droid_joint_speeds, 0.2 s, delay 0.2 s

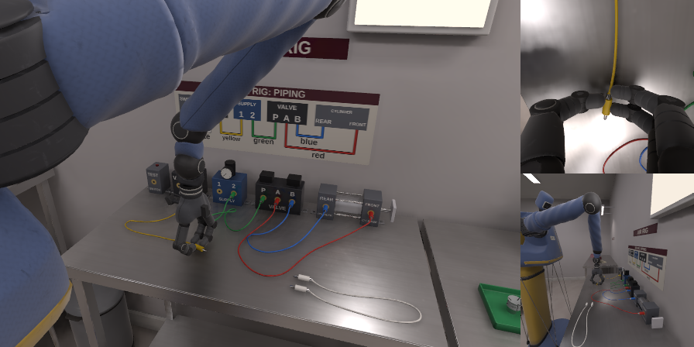R joints 105 24 -142 119 -43 -7 -172, 597 -150 13, 0 1 -100, 97 -23 0, 7, tips 0 -14 157, 15 14 159, -15 15 159. Torso joints 869. Base. Camera -143 -530 636, 88 23 -43, 25 -97 1

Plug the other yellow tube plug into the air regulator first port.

[0.00, 0.00, 0.00, 0.00, 0.00, 0.00, 0.00, 1.00, 0.000, 0.000, 0.000, 0.000, 0.000, 0.000, 0.000, -0.008, 0.001, 0.000, 0.000, 0.000, 0.00]
